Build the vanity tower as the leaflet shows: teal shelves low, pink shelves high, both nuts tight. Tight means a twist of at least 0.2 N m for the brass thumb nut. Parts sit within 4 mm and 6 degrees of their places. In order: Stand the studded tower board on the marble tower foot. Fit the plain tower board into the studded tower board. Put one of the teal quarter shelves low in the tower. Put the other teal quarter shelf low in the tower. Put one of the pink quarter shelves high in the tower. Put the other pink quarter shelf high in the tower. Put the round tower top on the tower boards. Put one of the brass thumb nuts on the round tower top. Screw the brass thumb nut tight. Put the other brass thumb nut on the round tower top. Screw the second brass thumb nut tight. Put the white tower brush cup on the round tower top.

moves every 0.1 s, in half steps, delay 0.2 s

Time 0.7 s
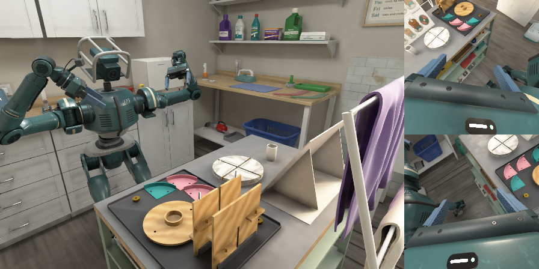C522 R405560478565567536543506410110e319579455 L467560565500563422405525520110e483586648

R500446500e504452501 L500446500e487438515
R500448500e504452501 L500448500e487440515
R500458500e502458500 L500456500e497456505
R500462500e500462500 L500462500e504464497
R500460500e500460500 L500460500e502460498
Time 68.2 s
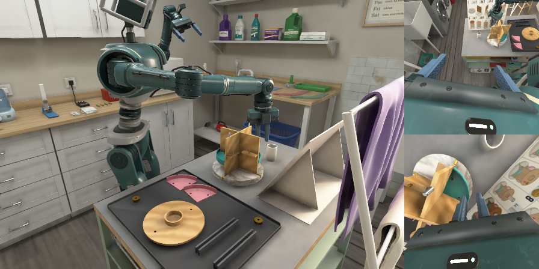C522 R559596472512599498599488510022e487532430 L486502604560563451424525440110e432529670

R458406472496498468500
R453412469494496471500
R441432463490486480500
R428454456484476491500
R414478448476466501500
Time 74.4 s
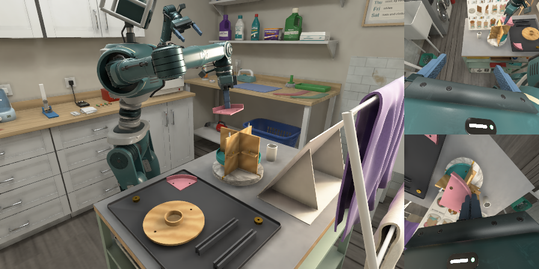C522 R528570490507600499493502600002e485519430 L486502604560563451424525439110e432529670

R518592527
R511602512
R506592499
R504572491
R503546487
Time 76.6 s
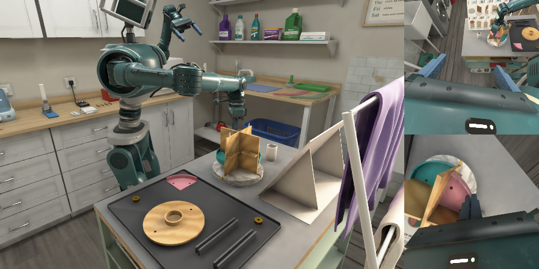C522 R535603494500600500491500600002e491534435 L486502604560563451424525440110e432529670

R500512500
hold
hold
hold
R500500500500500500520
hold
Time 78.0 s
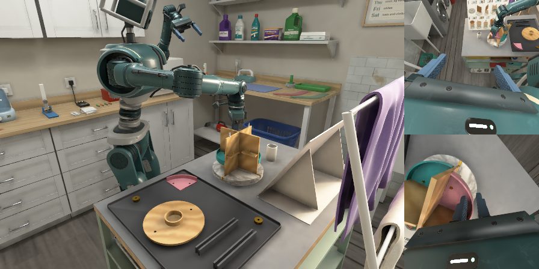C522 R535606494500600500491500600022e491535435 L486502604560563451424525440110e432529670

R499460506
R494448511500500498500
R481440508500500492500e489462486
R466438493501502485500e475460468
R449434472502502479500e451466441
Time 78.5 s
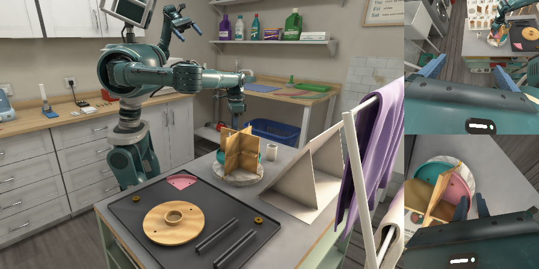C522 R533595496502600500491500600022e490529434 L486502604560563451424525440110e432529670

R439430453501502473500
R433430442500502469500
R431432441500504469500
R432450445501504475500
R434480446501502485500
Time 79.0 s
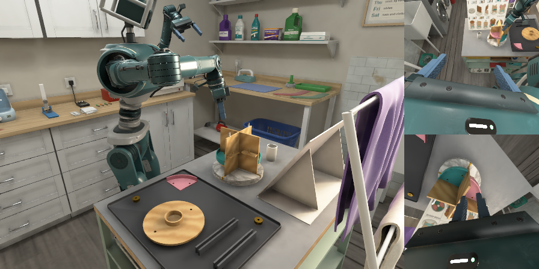C522 R518577484527596501493501600022e471522416 L486502604560563451424525440110e432529670

R437526450500502500500
R442564455500502510500
R443590459500502518500
R443600459500504522500
R441604459501504524500
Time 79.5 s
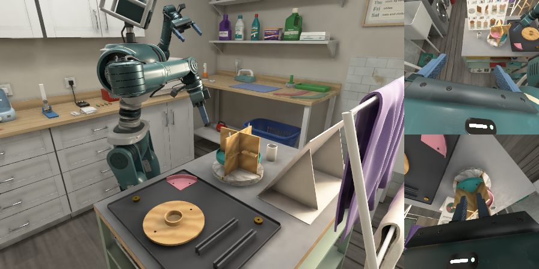C522 R501585472527596501496501600022e452529405 L486502604560563451424525440110e432529670

R441602461500502522500
R443600461499502523500
R445600462498502521500
R452596467500502518500
R462584473501502514500e498510500
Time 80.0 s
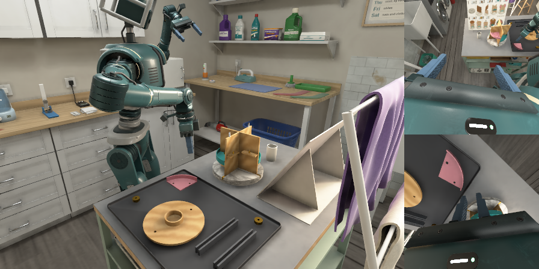C522 R486612462506600500498500600022e442536402 L486502604560563451424525440110e432529670

R476560484500502508500e506504501
R491536494
R498518498500500502500
hold
hold
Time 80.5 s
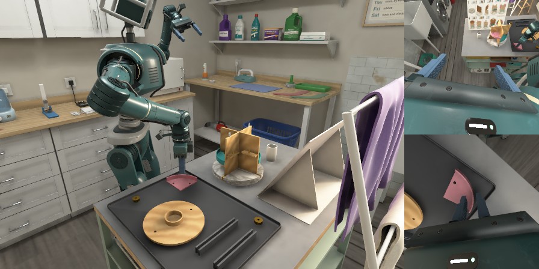C522 R480627458499600500499500600022e442538402 L486502604560563451424525439110e432529670

R500498500
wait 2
R500506500
R498512502
R496522503
R498528502
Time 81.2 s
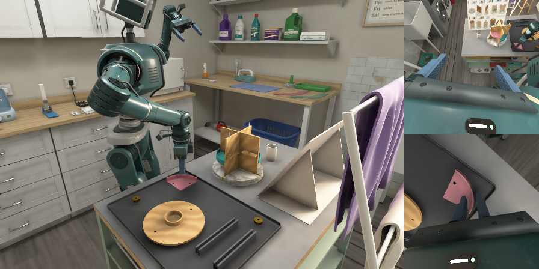C522 R480627458499600501499499600022e443538402 L486502604560563451424525440110e432529670

R498526502
R500518500
R500510500
hold
hold
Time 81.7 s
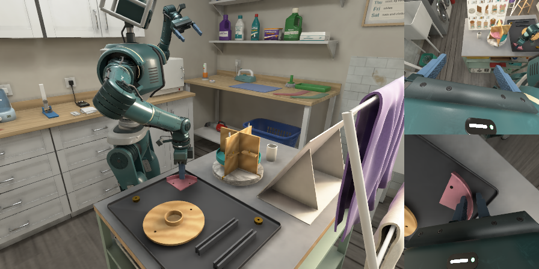C522 R480633458499600501499499600022e446540403 L486502604560563451424525440110e432529670

R500500500500500500478
hold
hold
hold
hold
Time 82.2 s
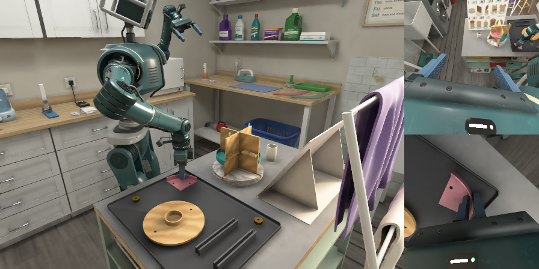C522 R480633458499600501499499600003e446540403 L486502604560563451424525440110e432529670

hold
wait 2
R500488500
R500476498500502500500
R502458491500512500500
R506444480500524500500
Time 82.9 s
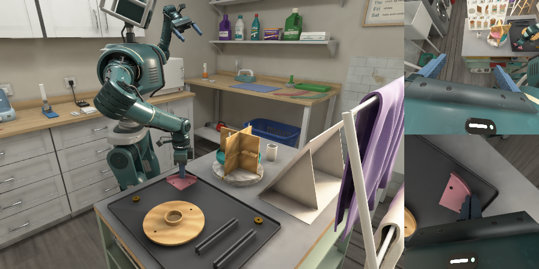C522 R480632458499600501499499600002e444539403 L486502604560563451424525440110e432529670

R511438463500546500500
R515440444500568500500
R517440431500582500500
R518442427500588500500
R520442427498590502500
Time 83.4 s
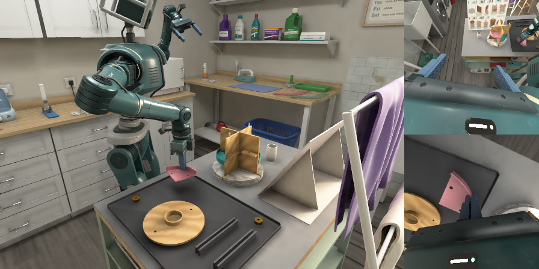C522 R482617449499600501538499592002e429535400 L486502604560563451424525440110e432529670

R522442426498590502500
R522442426500590500500
R522444428500590500500e476504503
R529452441500590500500e500506500 Le500500500
R545460460498590500500
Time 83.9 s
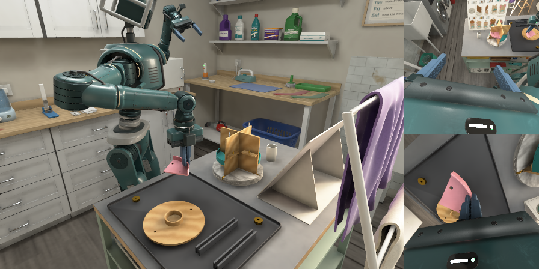C522 R488602429499600501594500534002e419534400 L486502604560563451424525440110e432529670

R565476487498588502500
R581490508500590502500
R590498520500590500500
R593500524498590498500
R593500528498592500500e594488522
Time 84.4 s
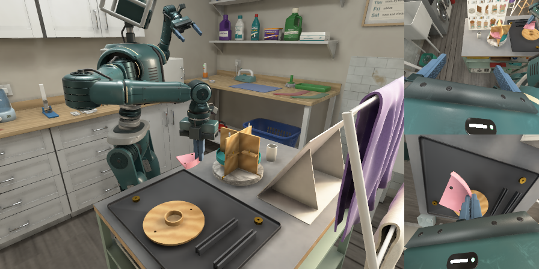C522 R503594424498600501589502455002e435533401 L486502604560563451424525439110e432529670

R593498528500590500500e591484526
R592498532500584498500
R584500540500574500500
R571502557500554500500
R557506570500532498500
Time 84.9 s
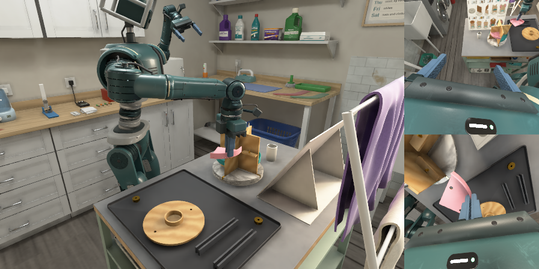C522 R528594432499600501530501405002e459530408 L486502604560563451424525440110e432529670

R536514568500514498500
R521522553
R509524533500500500500
R502520518
hold
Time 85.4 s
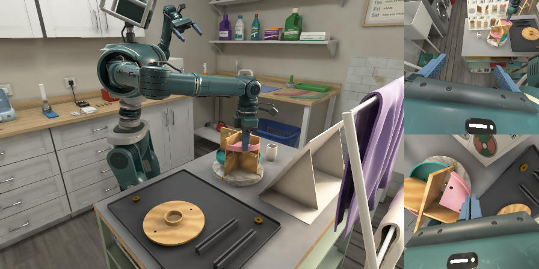C522 R539598447499600501509501400002e472531415 L486502604560563451424525439110e432529670

R498502502
hold
hold
R500502502
R499504504
R498506509498500500500
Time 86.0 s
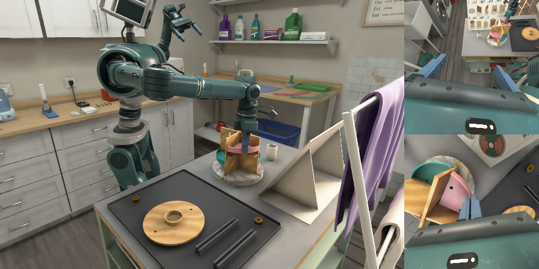C522 R539600448499600500510501400002e472532416 L486502604560563451424525440110e432529670

R498508511498500498500
R500510508
R499510504
R500514502
R500518500
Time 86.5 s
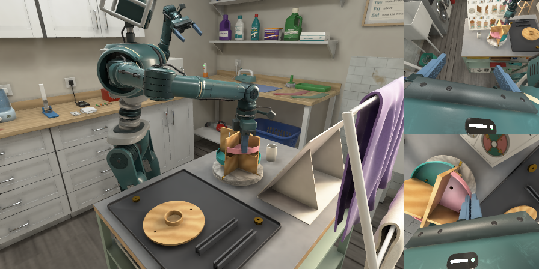C522 R538602450500600499510499400002e473532416 L486502604560563451424525440110e432529670

R500516500
R500512500
hold
hold
R500500500
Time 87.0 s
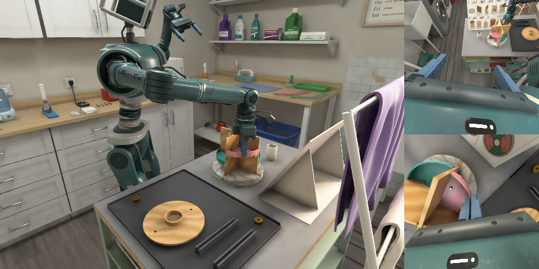C522 R538606451500600499510499400002e473534416 L486502604560563451424525440110e432529670

hold
R500500500498500500520
hold
R500500500500500500500
hold
hold
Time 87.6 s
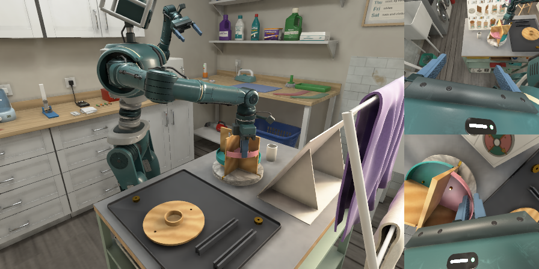C522 R538606451500600499510499400021e474534417 L486502604560563451424525440110e432529670

hold
R500490500
R500478498
R498462492
R496452482500502500540
R481456465497508495540
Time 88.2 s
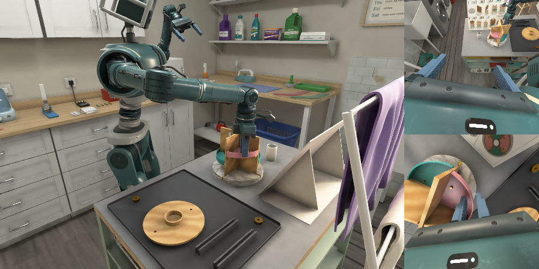C522 R538603450500600499510499400022e473532416 L486502604560563451424525440110e432529670

R461470449492516491540
R435486434489528486540
R418494427486534482536
R409498427486538480500
R408500427487538478500
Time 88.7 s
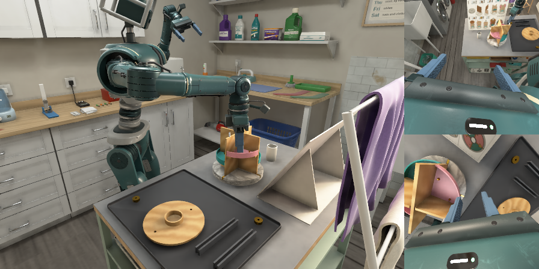C522 R528595438507599492494493400054e455531406 L486502604560563451424525440110e432529670

R407502425489538476500
R407502425491538475500
R410506429493534477500e360516502
R413516432495528476500e362520516
R420540439498518480500e370518524
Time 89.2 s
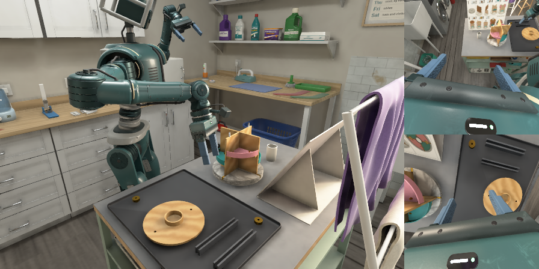C522 R504594419523595477459488410076e419534400 L486502604560563451424525440110e432529670

R427560443499508484500
R432576447502502487500
R437580452502500489500
R448578457502498491500e452506524
R464570464502498491500e473510516
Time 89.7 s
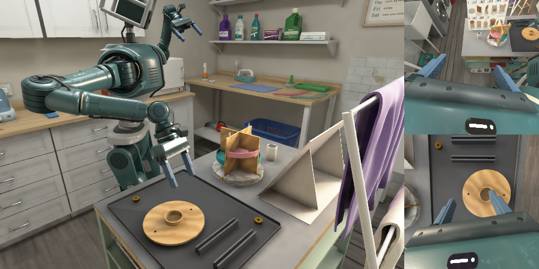C522 R484608403535590473447495415076e392536408 L486502604560563451424525440110e432529670

R485552475 Le502500500
R497534486
R503516495
hold
hold
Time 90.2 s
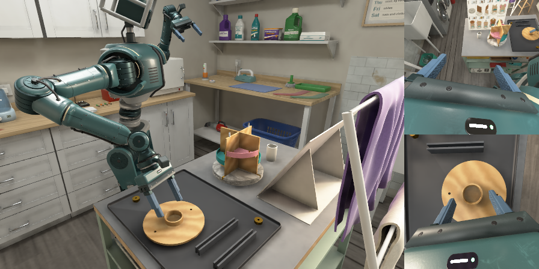C522 R478622396540588475448499414076e390538409 L486502604560563451424525440110e432529670

hold
R502504500
R504512497
R507522494
R511528494500500502500
R511526496
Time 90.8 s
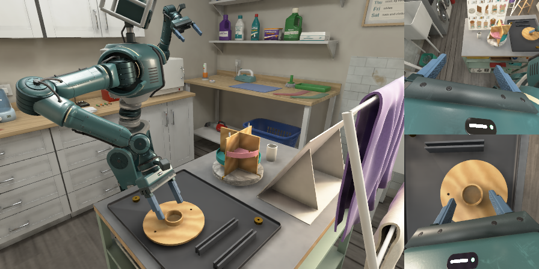C522 R478624396539588475448499415076e392539408 L486502604560563451424525439110e432529670

R507520496
hold
hold
R500500500
R500500500500500500460
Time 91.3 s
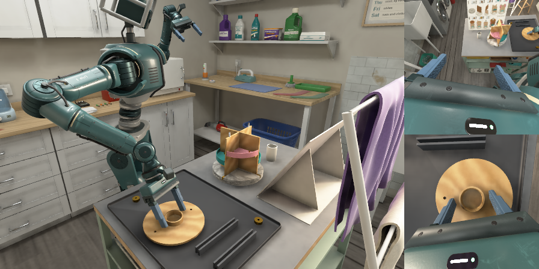C522 R480629395539589475448498415076e396539407 L486502604560563451424525440110e432529670

R500500500500500500460
R500500500500500500460
R500500500500500500460
R500500500500500500460
R500500500500500500490
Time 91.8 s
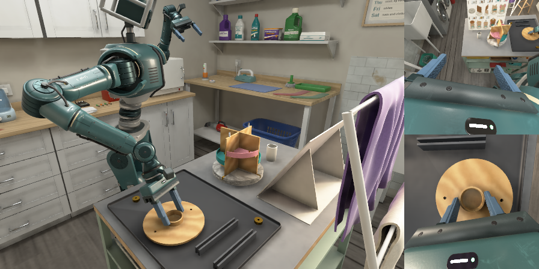C522 R480629395539589475448498415056e396539407 L486502604560563451424525440110e432529670

R500500500500500500490
R500500500500500500490
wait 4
R500490500
R500476502
R506452511
R515434522500500502500
R526418538501498504500
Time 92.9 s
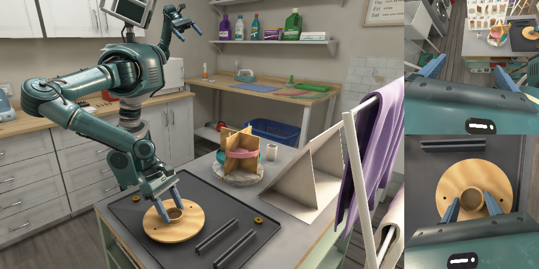C522 R481624396539589475448498415055e394538407 L486502604560563451424525440110e432529670

R535414550499498504500
R540410557499498504500e524500489
R543408561499496506500e538506484
R543410561501496506500
R543412563501498506500
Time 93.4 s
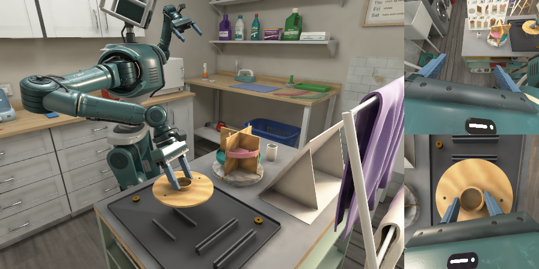C522 R489601409535590475450496414055e398537405 L486502604560563451424525440110e432529670

R545414562501498504500
R546418566501498504500
R552436573500498500500
R559456580500496498500
R565478589501496494500
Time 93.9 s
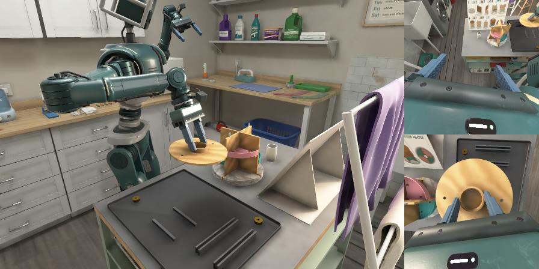C522 R502580426533592476452495413055e419534400 L486502604560563451424525439110e432529670

R570492594500496492500
R568498592500496492500e615472522
R562498585500496492500e603476526
R548496564501496494500
R531500543501496496500
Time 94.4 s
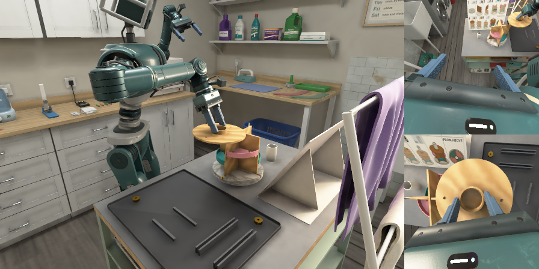C522 R519577449539589477454497411055e449528404 L486502604560563451424525439110e432529670

R514498520
R504500507
hold
hold
R508500511
R519502525
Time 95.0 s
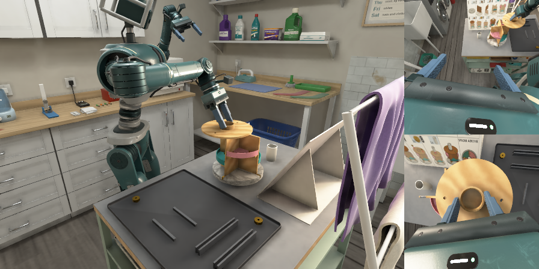C522 R523577455541589478456499410055e456527406 L486502604560563451424525440110e432529670

R533504542
R543506552502500498500
R546508556
R541508551
R530506537502500500500e539494529
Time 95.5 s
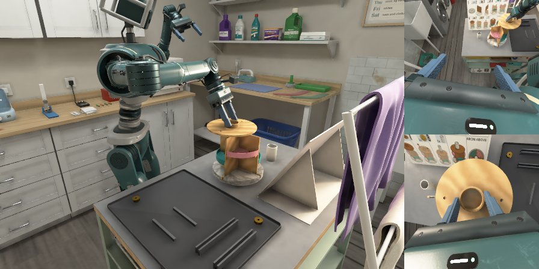C522 R531578464541589479456499410055e469526413 L486502604560563451424525439110e432529670

R519504523e522494518
R509504513
R503508505
R502510502
R500514500
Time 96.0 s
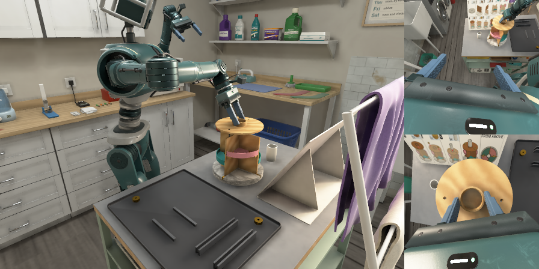C522 R537580472541589480456500410055e475526418 L486502604560563451424525439110e432529670

R500514500
R498514500
hold
hold
hold
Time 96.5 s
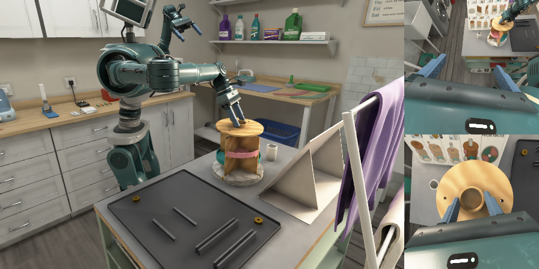C522 R537582472543588479456500410055e475527418 L486502604560563451424525439110e432529670

R500506498
R500500498
R500492498
R498486500
hold
R500494500
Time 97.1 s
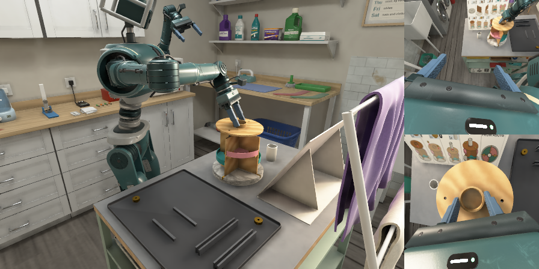C522 R537581472541589480456500410055e475526418 L486502604560563451424525440110e432529670

hold
hold
R500502500499500494500
R500506500498500492500
R500512500498498492500
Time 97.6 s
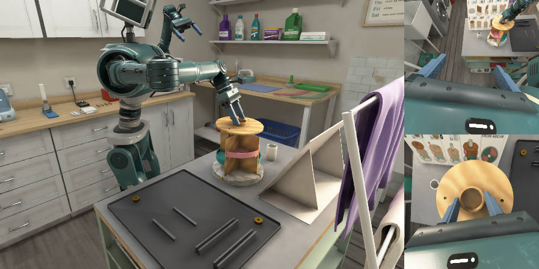C522 R537580472543588479456501410055e475526418 L486502604560563451424525439110e432529670

R502514500
R500514500498500498500
R498512500
hold
R500512500
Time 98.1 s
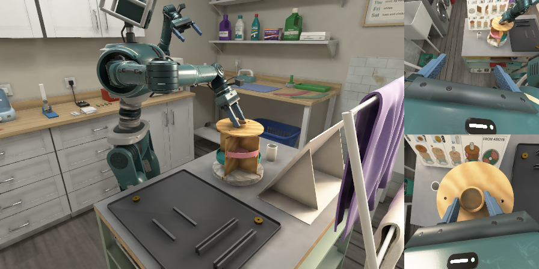C522 R537582472547585478456501410055e475527418 L486502604560563451424525439110e432529670

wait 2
R500506500
R500500500
R500492500
R500486500500500500500
R500488500
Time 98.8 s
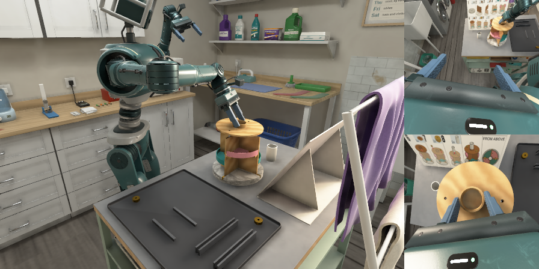C522 R537582472546586478456501410055e475527418 L486502604560563451424525440110e432529670

hold
hold
hold
R498502502499500496500
R498504502498500492500
R500510502498500492500
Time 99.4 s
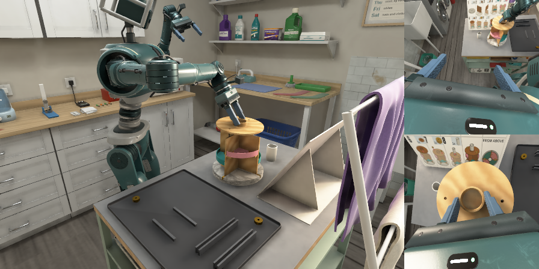C522 R537580472547586478456501410055e475527418 L486502604560563451424525439110e432529670

R500514500499500494500
R500514500
R500512500
hold
R500502500498500500500
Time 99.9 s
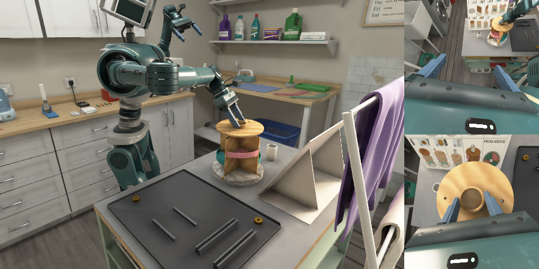C522 R537583472551583478457502410055e475529418 L486502604560563451424525440110e432529670

Re503490504
hold
hold
R498504500
R498510498
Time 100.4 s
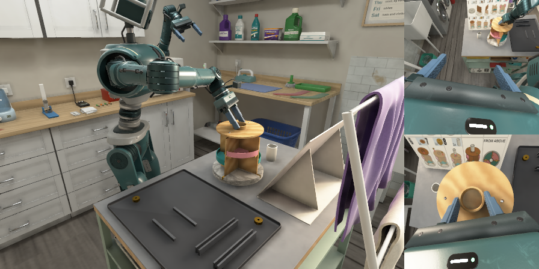C522 R537584472551583477457501410055e475528418 L486502604560563451424525440110e431528670

R500514498
R500514498
hold
hold
hold
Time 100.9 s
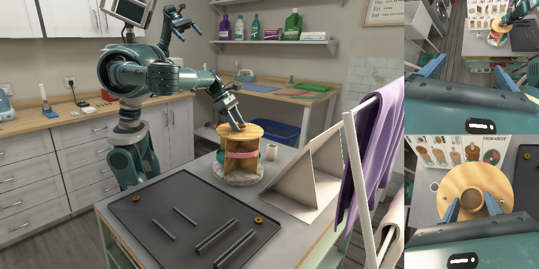C522 R537586472551583477457501410055e475529418 L486502604560563451424525440110e431528670

R500504498502500500521
hold
hold
hold
hold
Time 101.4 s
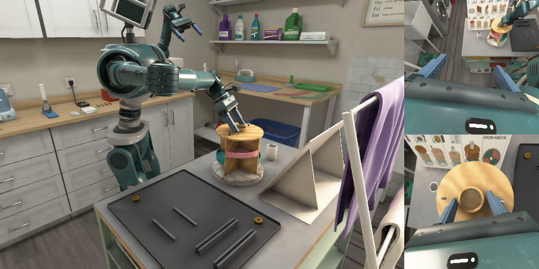C522 R537587471551583477457502410076e475529418 L486502604560563451424525440110e431529670

hold
R495492503
R489482504
R478470500500498502500
R470464492499496504460
R461470469498490509500
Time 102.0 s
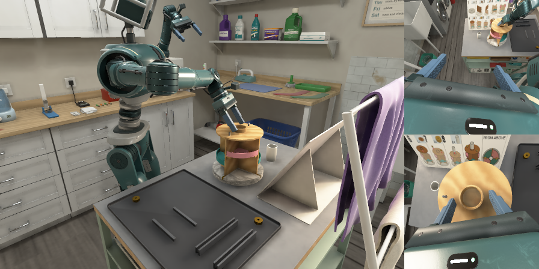C522 R535584472551583478457502410076e474528417 L486502604560563451424525440110e431528670

R456482444497482515500
R453492418498476519500
R454500403496474521500
R462502395492472520500
R476502395489472517500
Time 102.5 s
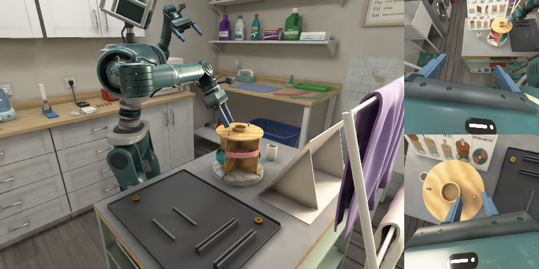C522 R523579456542589483473495404036e454528405 L486502604560563451424525440110e432529670

R494502391484472513500
R512502387480472510500
R520504388477472509500
R523510393480472510500
R528530408485472515500
